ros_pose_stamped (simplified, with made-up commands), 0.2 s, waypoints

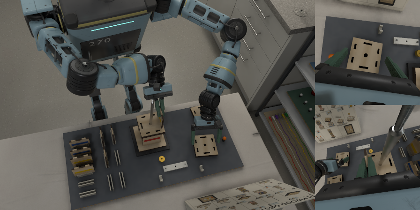R 457 94 231, 68 -9 -73, -12 -99 0, 6. L 576 283 66, 52 -16 -84, -28 -96 1, 110. Base. Camera 984 -207 1250, -47 25 -84, 38 92 7
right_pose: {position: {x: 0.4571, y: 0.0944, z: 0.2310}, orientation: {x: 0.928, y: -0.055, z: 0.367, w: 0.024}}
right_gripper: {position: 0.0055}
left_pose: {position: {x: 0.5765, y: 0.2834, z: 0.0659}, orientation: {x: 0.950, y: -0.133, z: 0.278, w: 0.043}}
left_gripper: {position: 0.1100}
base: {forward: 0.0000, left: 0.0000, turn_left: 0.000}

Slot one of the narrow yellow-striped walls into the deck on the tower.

right_pose: {position: {x: 0.4567, y: 0.0947, z: 0.2259}, orientation: {x: 0.928, y: -0.055, z: 0.367, w: 0.024}}
right_gripper: {position: 0.0000}
